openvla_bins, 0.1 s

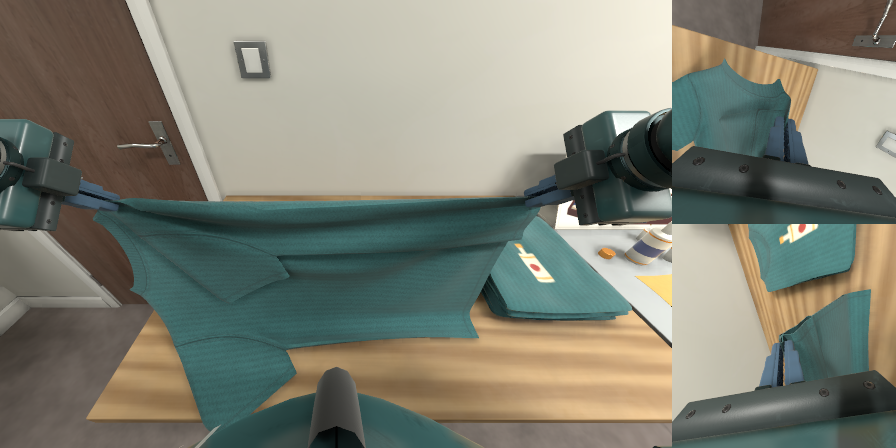R 293 -40 349, 0 18 98, 0 98 -18, 5. L -339 -33 354, 0 18 98, 0 -98 18, 3. Base. Head 0 40. Camera 525, 0 -77 -64

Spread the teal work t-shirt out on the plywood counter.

128 127 136 126 129 127 15 128 127 136 126 128 128 1 128 128 128 128 128
